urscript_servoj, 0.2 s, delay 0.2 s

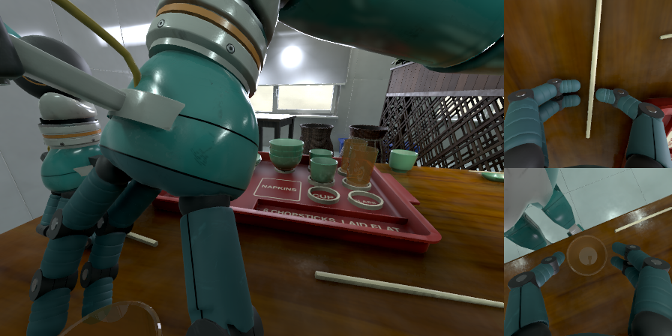R joints 96 35 -69 122 98 -73 49, 245 70 837, -41 29 -86, 58 82 0, 69, tips 0 -44 146, 12 43 147, -12 42 146. L joints 110 74 -104 117 -94 60 44, 444 234 749, 0 -1 -100, 93 -37 1, 20, tips 0 19 129, 12 -18 130, -12 -18 130. Torso joints 391. Base. Head 0 21. Camera 189 0 956, 94 0 -35, 0 -100 0
servoj([1.6837, 0.6100, -1.2116, 2.1234, 1.7017, -1.2715, 0.8516]) # right
rq_move(115) # right
set_thumb([0.000, -0.044, 0.146]) # right
set_index([0.012, 0.043, 0.147]) # right
set_middle([-0.012, 0.042, 0.146]) # right
servoj([1.9137, 1.2992, -1.8161, 2.0383, -1.6448, 1.0488, 0.7763]) # left
rq_move(215) # left
set_thumb([0.000, 0.019, 0.129]) # left
set_index([0.012, -0.018, 0.130]) # left
set_middle([-0.012, -0.018, 0.130]) # left
set_torso([0.391])
set_base([0.000, 0.000, 0.0000])
set_head([-0.0016, 0.3592])

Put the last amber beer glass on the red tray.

servoj([1.6811, 0.6097, -1.2140, 2.1216, 1.6983, -1.2706, 0.8489]) # right
rq_move(186) # right
set_thumb([0.000, -0.024, 0.142]) # right
set_index([0.012, 0.026, 0.145]) # right
set_middle([-0.012, 0.025, 0.145]) # right
servoj([1.9138, 1.2991, -1.8151, 2.0366, -1.6442, 1.0485, 0.7756]) # left
rq_move(241) # left
set_thumb([0.000, 0.012, 0.129]) # left
set_index([0.012, -0.011, 0.130]) # left
set_middle([-0.012, -0.009, 0.130]) # left
set_head([-0.0026, 0.3592])
